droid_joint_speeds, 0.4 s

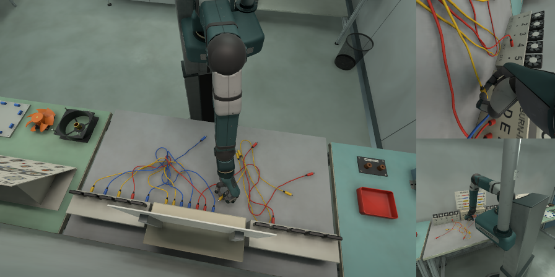R joints 4 71 98 -30 -60, 630 -61 31, 27 -54 -80, 74 64 -19, 2, tips 18 33 108, 19 54 109, 7 46 62. Torso joints 867. Base. Camera 790 -132 943, -44 6 -90, 17 98 -1

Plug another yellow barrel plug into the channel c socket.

[-0.05, -0.09, -0.30, 0.89, -0.86, 1.00, -0.001, 0.007, -0.003, 0.001, -0.005, -0.003, 0.000, 0.000, 0.000, 0.000, 0.000, 0.000, 0.000]
